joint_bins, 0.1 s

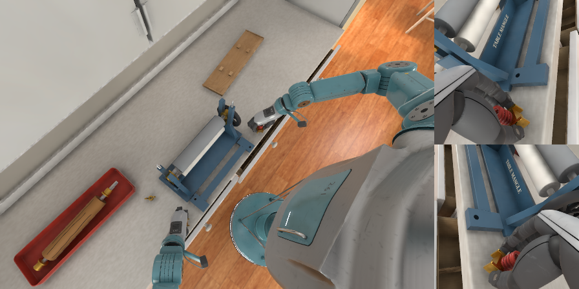R joints 19 61 -46 119 51 -45 2, 367 -223 35, 0 0 -100, 69 72 0, 20, tips 15 28 124, 21 63 125, 4 63 125. L joints 44 69 -76 116 56 -32 7, 372 245 35, 0 0 -100, -69 73 0, 20, tips 15 -29 124, 22 -64 126, 4 -65 125. Torso joints 423. Base. Camera 289 176 801, 21 -29 -93, -79 -61 1

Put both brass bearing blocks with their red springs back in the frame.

136 133 130 134 142 121 122 13 128 128 128 128 128 128 128 128 128 137 133 130 135 145 121 115 14 128 128 128 128 128 128 128 128 128 128 128 128 128
